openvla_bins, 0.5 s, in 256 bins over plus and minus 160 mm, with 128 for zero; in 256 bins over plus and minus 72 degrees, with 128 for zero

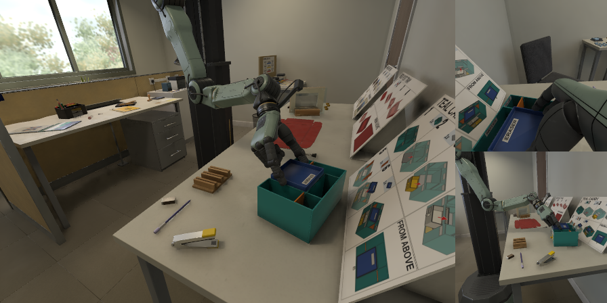R 162 43 519, 53 85 -7, -69 38 -62, 67, tips 20 -4 149, 19 110 151, 8 54 76, -13 52 67. Base. Camera 1154, -7 -91 -41

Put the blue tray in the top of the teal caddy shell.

129 130 130 126 127 130 113 128 128 128 128 128 128 128 128 128 128 128 128 128 128 128
